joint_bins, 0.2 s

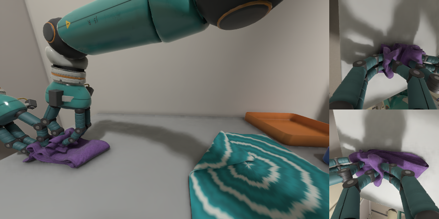R joints 112 -7 -76 46 -88 73 -25, 424 286 49, -4 23 -97, 17 -96 -24, 1, tips 0 -18 145, 12 0 145, -12 1 146. L joints 78 103 -86 106 -49 48 -81, 416 372 24, 8 -48 -87, 17 -86 49, 0, tips 0 15 144, 12 -2 145, -12 -2 146. Torso joints 426. Base. Head 6 17. Camera 195 9 205, 95 10 -29, 10 -99 0

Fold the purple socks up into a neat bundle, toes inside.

127 120 128 112 129 126 119 0 128 128 128 128 128 128 128 128 128 128 128 128 128 128 128 128 0 128 128 128 128 128 128 128 128 128 128 128 128 128 128 128
